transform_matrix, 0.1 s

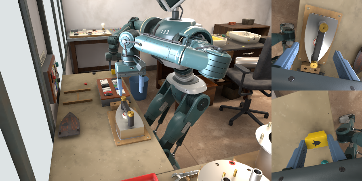R 286 -363 47, 2 -1 -100, -99 13 -2, 44. L 399 297 195, 0 0 -100, 99 -11 0, 75. Base. Camera 649 979 560, -33 -83 -45, -93 37 0
right matrix: -0.131 -0.991 0.016 0.286 -0.991 0.131 -0.010 -0.363 0.008 -0.017 -1.000 0.047; gripper: 0.044
left matrix: 0.113 0.994 0.001 0.399 0.994 -0.113 0.003 0.297 0.004 0.001 -1.000 0.195; gripper: 0.075
base: 0.000 0.000 0.000

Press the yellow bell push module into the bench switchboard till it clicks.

right matrix: -0.020 -1.000 0.018 0.290 -1.000 0.020 -0.008 -0.354 0.008 -0.018 -1.000 0.080; gripper: 0.036
left matrix: 0.113 0.994 0.001 0.400 0.994 -0.113 0.003 0.296 0.003 0.001 -1.000 0.195
